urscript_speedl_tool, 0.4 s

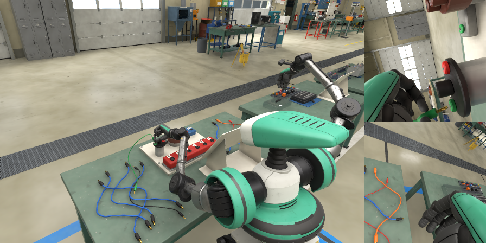R 602 456 1281, -1 100 1, -6 -1 100, 27, tips 15 26 124, 21 68 126, 4 68 125, -12 69 122, -28 71 109. L -150 771 1172, -88 46 -10, 18 11 -98, 1, tips 14 -33 108, 19 -54 109, 6 -45 63, -10 -43 56, -22 -41 52. Base. Camera 917, 2 48 88, 100 -4 0

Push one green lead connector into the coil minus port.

speedl(in_tool([0.000, 0.000, 0.000, 0.00, 0.00, 0.00]), a=5) # right
rq_move(181) # right
set_thumb([0.000, 0.000, 0.000]) # right
set_index([0.000, 0.000, 0.000]) # right
set_middle([0.000, 0.000, 0.000]) # right
set_ring([0.000, 0.000, 0.000]) # right
set_little([0.000, 0.000, 0.000]) # right
speedl(in_tool([0.010, 0.001, 0.006, 0.00, 0.00, 0.00]), a=5) # left
rq_move(255) # left
set_thumb([0.000, 0.000, 0.000]) # left
set_index([0.000, 0.000, 0.000]) # left
set_middle([0.000, 0.000, 0.000]) # left
set_ring([0.000, 0.000, 0.000]) # left
set_little([0.000, 0.000, 0.000]) # left
set_base([0.000, 0.000, 0.000])
